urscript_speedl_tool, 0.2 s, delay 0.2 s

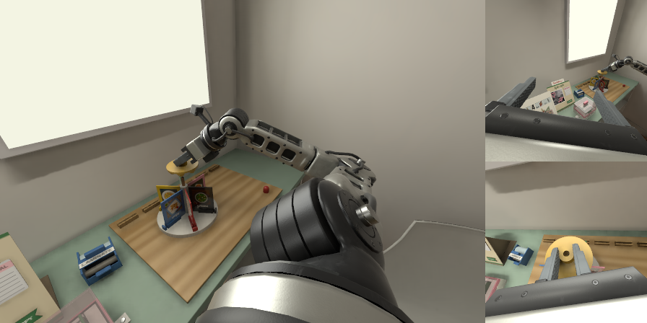R -179 254 485, -76 60 26, 32 0 95, 25. L -329 34 -229, -30 11 95, 94 22 27, 110. Base. Head -70 28. Camera 472, 0 47 88, 100 0 0

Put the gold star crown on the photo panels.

speedl(in_tool([-0.029, 0.005, 0.024, 0.00, 0.00, 0.00]), a=5) # right
rq_move(254) # right
speedl(in_tool([0.000, 0.000, 0.000, 0.00, 0.00, 0.00]), a=5) # left
rq_move(0) # left
set_base([0.000, 0.000, 0.00])
set_head([0.00, 0.00])
